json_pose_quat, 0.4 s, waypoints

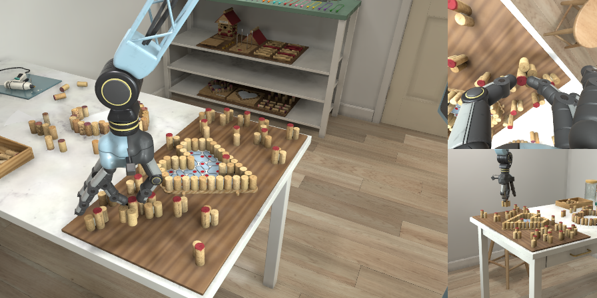R 801 -56 128, 2 0 -100, 94 33 2, 17, tips 0 -23 176, 30 110 168, 0 18 178, -30 107 171. Camera 534 640 722, 7 -84 -54, -99 -10 2
{"arm": {"position": [0.801, -0.056, 0.128], "rotation": [0.008, 0.577, 0.816, 0.008], "gripper": 0.017, "thumb": [0.000, -0.023, 0.176], "index": [0.030, 0.110, 0.168], "middle": [0.000, 0.018, 0.178], "ring": [-0.030, 0.107, 0.171]}}

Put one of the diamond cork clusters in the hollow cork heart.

{"arm": {"position": [0.748, -0.144, 0.148], "rotation": [0.012, 0.764, 0.646, 0.007], "gripper": 0.002, "thumb": [0.000, -0.017, 0.174], "index": [0.030, 0.097, 0.175], "middle": [0.000, 0.009, 0.175], "ring": [-0.030, 0.108, 0.170]}}
